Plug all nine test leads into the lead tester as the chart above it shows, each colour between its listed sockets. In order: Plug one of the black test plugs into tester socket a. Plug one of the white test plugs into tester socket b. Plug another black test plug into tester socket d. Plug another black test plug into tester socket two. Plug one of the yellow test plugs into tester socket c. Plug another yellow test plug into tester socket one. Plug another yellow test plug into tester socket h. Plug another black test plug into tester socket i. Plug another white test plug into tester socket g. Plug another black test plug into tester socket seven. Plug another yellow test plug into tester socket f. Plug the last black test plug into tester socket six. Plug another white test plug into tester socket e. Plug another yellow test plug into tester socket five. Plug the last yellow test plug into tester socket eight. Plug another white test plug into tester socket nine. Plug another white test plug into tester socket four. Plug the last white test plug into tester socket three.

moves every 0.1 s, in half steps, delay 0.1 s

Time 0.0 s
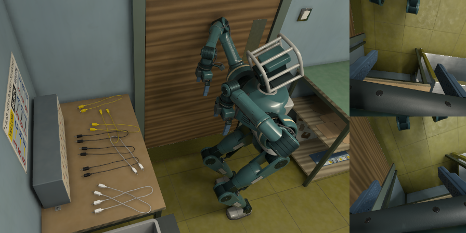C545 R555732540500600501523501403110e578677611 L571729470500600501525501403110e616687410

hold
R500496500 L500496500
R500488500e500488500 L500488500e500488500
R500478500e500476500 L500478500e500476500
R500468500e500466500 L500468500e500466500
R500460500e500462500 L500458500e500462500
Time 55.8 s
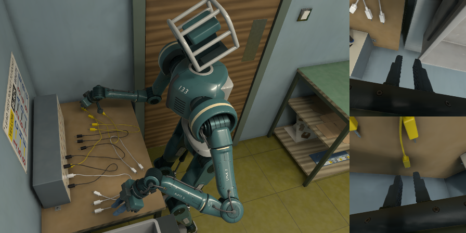C545 R389780545445575537445500417022e490756547 L463755372437574478533500405022e569732367

hold
R500504500
R490524503501502502500
R482544504e490496498
R486548503502502499500e493496499
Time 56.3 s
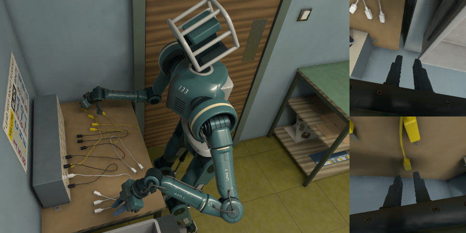C545 R387785546444574538444500417022e490756546 L463755372437574478533500406022e569732367

R496538500
R502522499
hold
hold
R500504500500500500478
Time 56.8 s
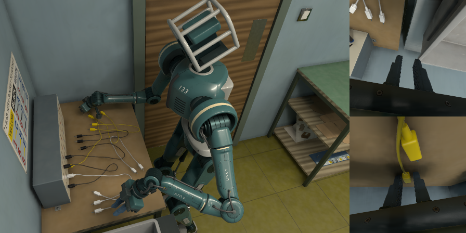C545 R387789546445574538443500418022e489756546 L464755372437574478533500406022e569732367

hold
hold
R502504504499500498500
hold
hold
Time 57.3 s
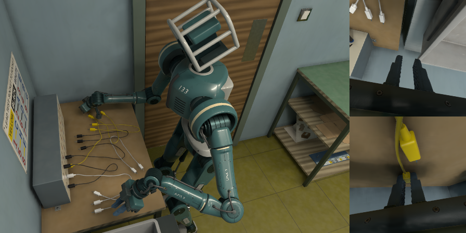C545 R386789546444574538444500417012e490756546 L464755372437574478533500406022e569732367

hold
R503464501
R506424495502500499500
R514402473503494505500
R525406452507488510500
R534414439509484513500
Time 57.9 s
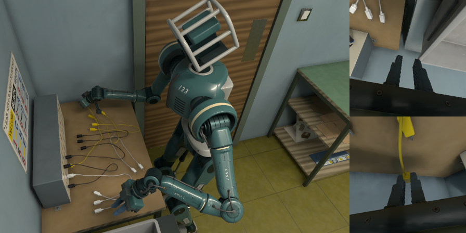C545 R389774542442572537446500416012e490756546 L463755372437574478533500405022e569732367

R539420430510484515500e518506496
R540426422507484514500e513506491
R540432418506482513500e509506482
R539440412505482511500e506506475
R540448405505482511500e502504468
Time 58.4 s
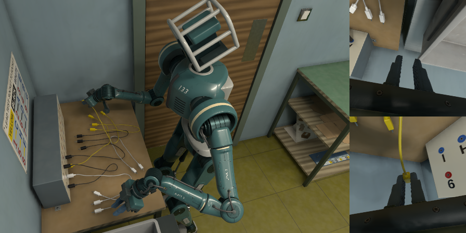C545 R400754522428562532460500408012e494758542 L463755372437574478533500406022e569732367

R538456401503484510500e500502460
R538464397502484508500e498502454
R537468395503484505500
R537470395502482504500
R535470394500482504500
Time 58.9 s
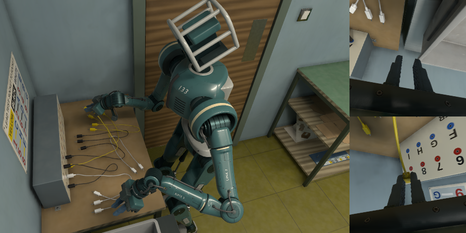C545 R410744495420555522474501403012e493758529 L463755372437574478533500406022e569732367

R530470394500484504500
R520466392499482503500e483482437
R509462391500482500500e474474433
R495460394500482496500e468466426
R479458394499480494500e464458422
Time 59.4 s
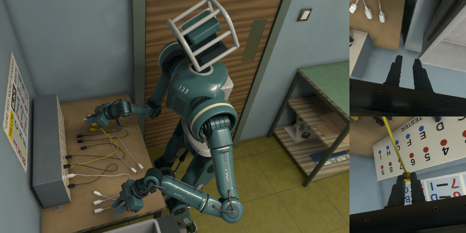C545 R416735467416553509489501401012e488752512 L463755372437574478533499406022e569732367

R466458399497480490500e459450425
R459462402498480487500e453442432
R463476398500478487500e443436452
R477498393499476485500e439438472
R501532402501476484500e454456489
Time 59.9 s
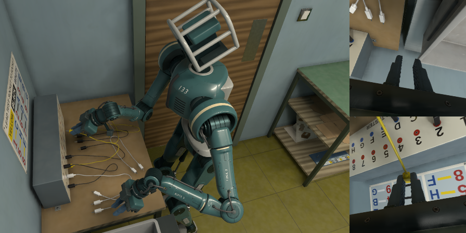C545 R407726439421562495508501400012e475737496 L463755372437574478533499406022e569732367

R523560415501476484500e475478499
R540580431502478486500e497500504
R547590441500480487500e504508505
R543594448501482488500e506508504
R528590453502486490500e509506496
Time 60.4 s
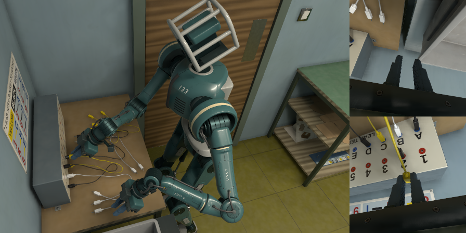C545 R415744419432571482527501404012e473735496 L463755372437574478533500406022e569732367

R498576463501490493500
R474558475500496496500
R474530488
hold
R498500501
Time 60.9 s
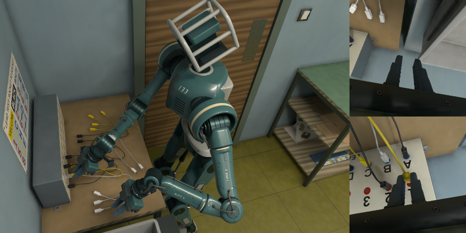C545 R413758412436574479532501405012e473733493 L463755372437574478533500406022e569732367

hold
hold
hold
R493500499
R485502496
R481500494
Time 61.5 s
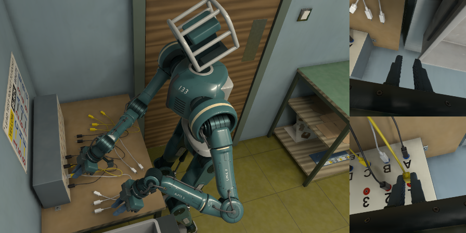C545 R412758412436574479532500405012e473733493 L463755372437574478533500406022e569732367

R484500495
R481498494
R474502493e482476495
R466502490499500503500e476470496
R463502489498498505500
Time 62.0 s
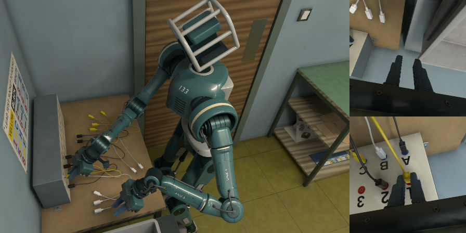C545 R408758410437575479532501405012e470728491 L464755372437574478533499406022e569732367

R471500490
hold
R474500493496500506500
hold
hold
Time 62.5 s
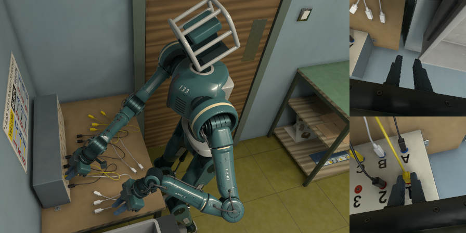C545 R407759410437575479532501405012e469726490 L464755372436574478533499406022e569732367

R489500496497498504500
R500502500498498501500
R503502501
hold
hold
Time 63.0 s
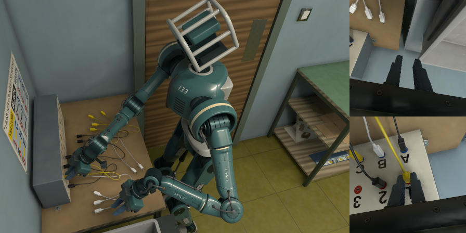C545 R407759410437574478533500405012e469728491 L463755372437574478533500405022e569732367

hold
R503500501500500500510
hold
R500500500
hold
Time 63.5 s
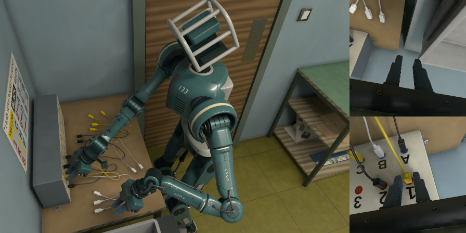C545 R407759410436574478533500405022e469728492 L464755372437574478533500406022e569732367

R502494499
R511470504
R519448506
R514460506
hold
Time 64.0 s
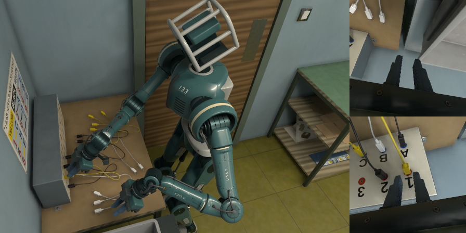C545 R410751411436574478533500406022e469728492 L464755372437574478533500405022e569732367

R498500501502502499500
R500500500
hold
R503502505
R509504536500504500500
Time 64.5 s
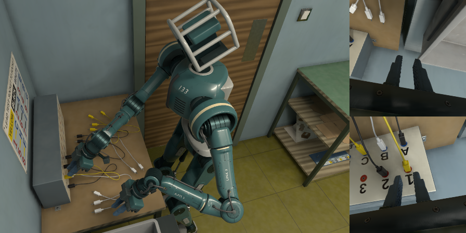C545 R410751411437574479532500405022e469728492 L463755372437574478533500406022e569732367

R516508573500508500500
R512516597500510500500e496552578
R503524606500512500500
R497528608500514500500
R497528606500514500500
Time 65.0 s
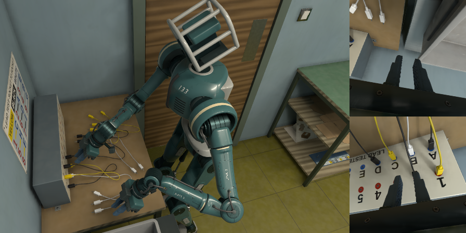C545 R412756435435574484523500403022e469741512 L463755372437574478533500405022e569732367

R497528606500514500500
R497530608502514499500
R497530608503512501500e514522587
R497528606501512502500e515516589
R497528606500514500500e521514588
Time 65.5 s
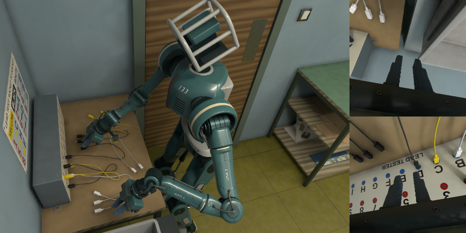C545 R412763463433574492512500401022e473748534 L463755372437574478533500405022e569732367

R498528606500514500500e525510583
R499528607500514500500
R497528608500512500500
R497528606502512499500
R499530603502512499500
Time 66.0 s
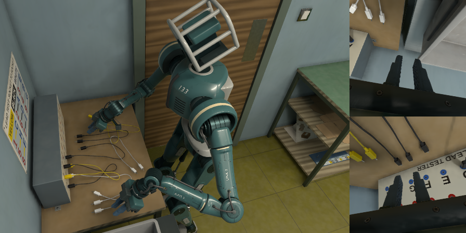C545 R411771492433574500500500400022e481749557 L463755372437574478533500405022e569732367

R498542588500512500500
R500550567500508500500e527490551
R500536536
R500514513501502502500 L500500500
hold
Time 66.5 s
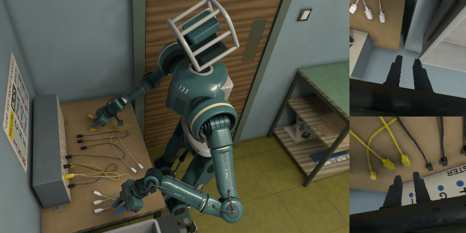C545 R411780506433574504494500400022e487748568 L463755372437574478533500405022e569732367

hold
R492524497501492497500
R485548496501486497500
R488552499
R497540499
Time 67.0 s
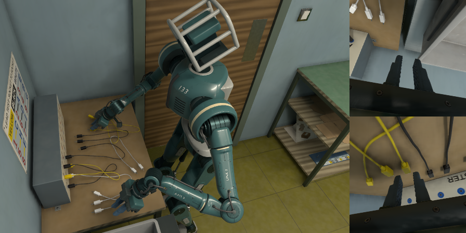C545 R409787506433575500500500400022e488748568 L463755372437574478533500406022e569732367

R500520500
R500506500
hold
R500502500500498500478
hold
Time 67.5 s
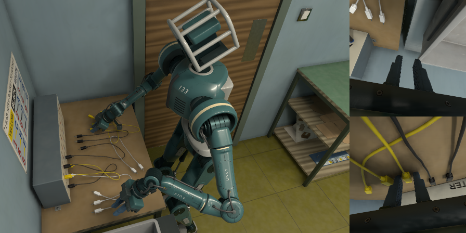C545 R409790506433574499501500400017e489748568 L464755372437574478533500406022e569732367

hold
hold
hold
hold
R496464500
R487430497
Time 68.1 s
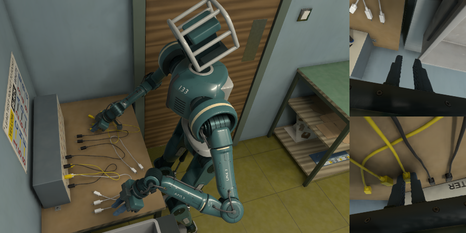C545 R409788506433575500501500400012e488748569 L463755372437574478533500406022e569732367

R455426491500492500500e454478498
R423448484499484498500e441474489
R404466482499478498500e439470485
R410476484498474501500e446470489
R443482501498468501500
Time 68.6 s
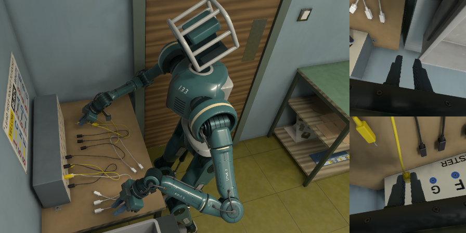C545 R390774503435575490516500401012e474741566 L463755372437574478533500406022e569732367

R476488514498466501500
R478508509500476500500
R466530494500490500500
R472526489
hold
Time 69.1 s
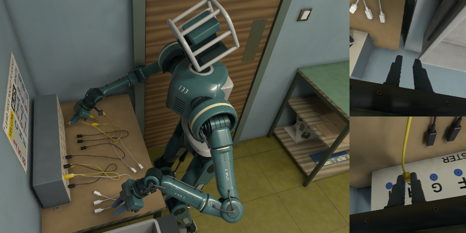C545 R382777503437575479532500405012e471738568 L463755372437574478533500406022e569732367

hold
hold
hold
hold
hold
R493504499
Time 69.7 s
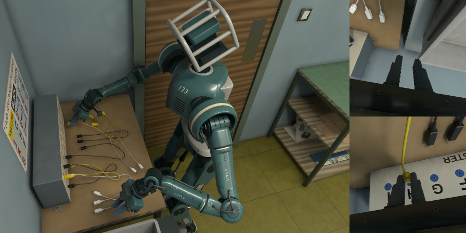C545 R382777503437575479532500405012e471738568 L464755372437574478533500406022e569732367

R484506495
R479504490
R478500491
R485498496
R490500498
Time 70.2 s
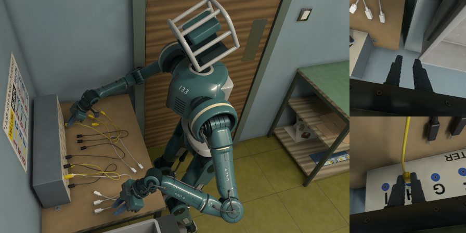C545 R378777502437575479532500405012e469738564 L464755372437574478533500406022e569732367

hold
hold
R489500496
R483500493
R475502490499500503500
R468500489498498505500
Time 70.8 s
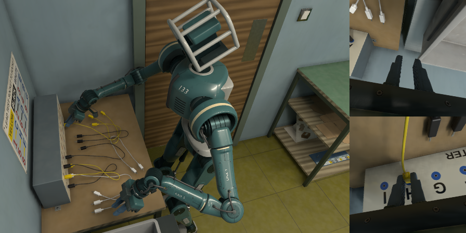C545 R377777501437575479532500405012e467737562 L464755372437574478533500405022e569732367

R471500490
hold
hold
R490500498497500504500
R501500502499500503500
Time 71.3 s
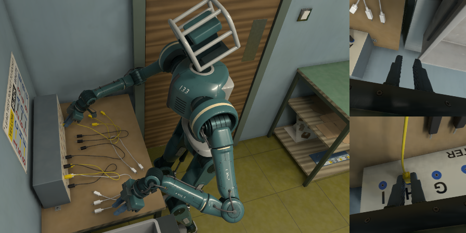C545 R376777501438575479532500405012e467737562 L464755372436574478533500405022e569732367

R503500501
hold
R502500499
hold
hold
hold
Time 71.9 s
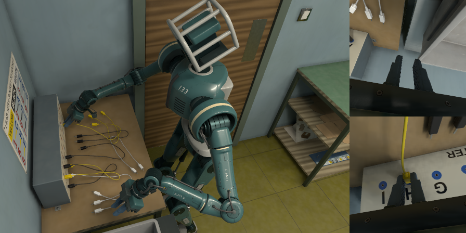C545 R376777501437574479532500405012e467737562 L463755372437574478533500406022e569732367

R503500501499500498510
hold
hold
hold
R505486502
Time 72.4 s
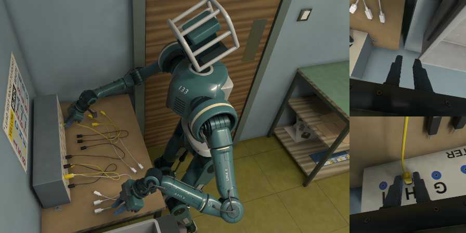C545 R376777501437575478532500405022e467737563 L463755372437574478533500406022e569732367

R516458505
R519450506
R511472504
hold
hold
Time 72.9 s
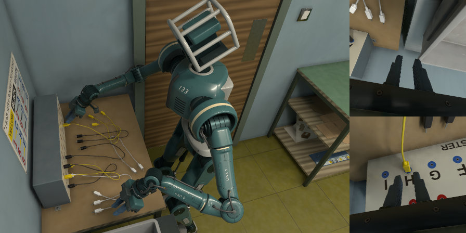C545 R379770502437575478532500405022e468736566 L464755372437574478533500406022e569732367

hold
R512492479496498524500
R521484456492496546500
R523486438488494557500
R516488432491498558500
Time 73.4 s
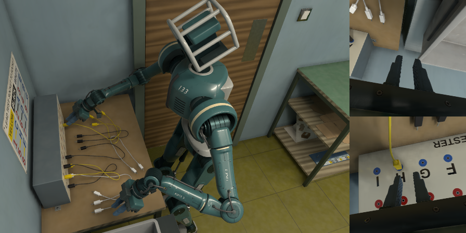C545 R382768494420554473534504406022e476743565 L464755372437574478533500405022e569732367

R522500445502516541500
R533504468513536518500
R536506496518548491500
R536512518514548469500
R534522528502528454500
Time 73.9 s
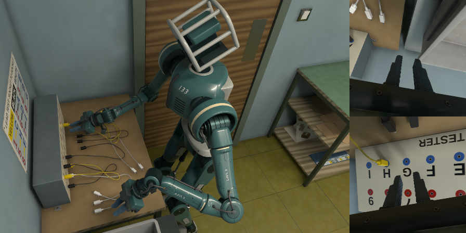C545 R390769488413549503506516401022e485754544 L464755372437574478533500406022e569732367

R534532528489502450500
R526546525482482458500
R518556518481474469500
R510540511489482481500
R504514505
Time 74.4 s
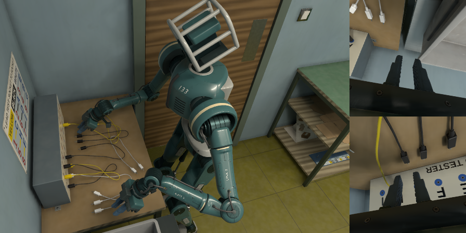C545 R396780494434574488519501402022e486753551 L463755372437574478533500405022e569732367

R502500499499498498500
hold
hold
R490526498
R482550495500498500500
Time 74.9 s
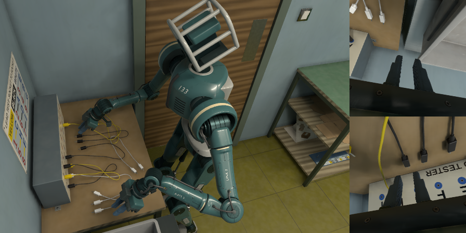C545 R395781493434574487520500402022e486753551 L464755372437574478533500406022e569732367

R487554495
R495540498
R502522499
hold
R502508499502500499478
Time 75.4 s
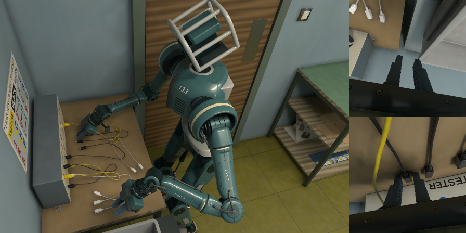C545 R393789493434574486521500402021e487754550 L464755372437574478533500405022e569732367

hold
hold
hold
hold
hold
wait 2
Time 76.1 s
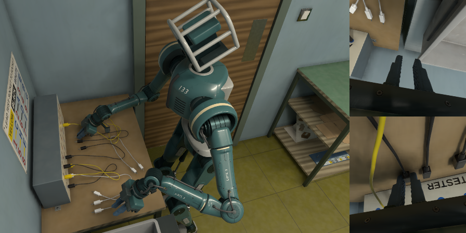C545 R393789492434574486521500402012e487754549 L464755372437574478533500406022e569732367

R498468510502500499500e488492512
R496430515e481486520
R489404528500496500500
R482410549500494500500
R474432573500490500500
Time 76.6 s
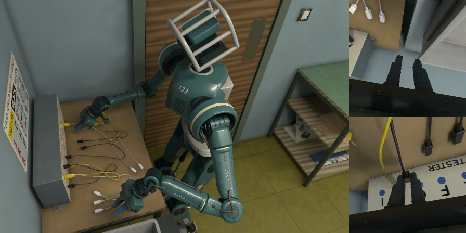C545 R391773498435574485523500403012e482750556 L464755372437574478533500405022e569732367

R468458585500488500500
R462498586500488500500
R457534572500490500500
R454550538
R454546507500498500500
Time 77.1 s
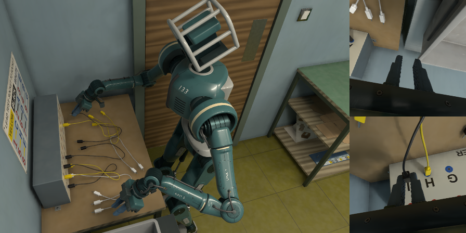C545 R381774517436574479532500405012e480744568 L464755372437574478533500405022e569732367

R471526494
hold
R500500500
hold
hold
hold
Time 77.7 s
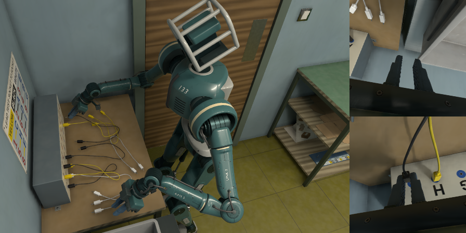C545 R377777516436574479532500405012e478744565 L463755372437574478533500406022e569732367

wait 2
R490500494
R481498489
R479498490
R481498494
R479500494
